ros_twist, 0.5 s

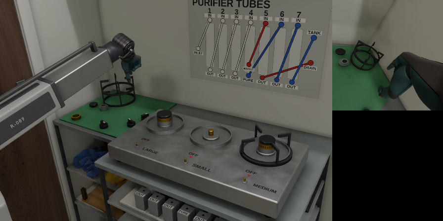R 840 16 200, 14 8 -99, 84 52 16, 32, tips 15 13 122, 15 83 123, 6 36 87, -9 32 78, -18 32 70. Base. Camera -216 -939 706, 73 53 -44, 56 -82 -7

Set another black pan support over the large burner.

twist: {linear: {x: 0.082, y: 0.210, z: -0.036}, angular: {x: 0.02, y: 0.01, z: 0.49}}
gripper: {position: 0.032}
thumb: {thumb_x: 0.000, thumb_y: 0.000, thumb_z: 0.000}
index: {index_x: 0.000, index_y: 0.000, index_z: 0.000}
middle: {middle_x: 0.000, middle_y: 0.000, middle_z: 0.000}
ring: {ring_x: 0.000, ring_y: 0.000, ring_z: 0.000}
little: {little_x: 0.000, little_y: 0.000, little_z: 0.000}
cmd_vel: {linear: {x: 0.000, y: 0.000}, angular: {z: 0.000}}
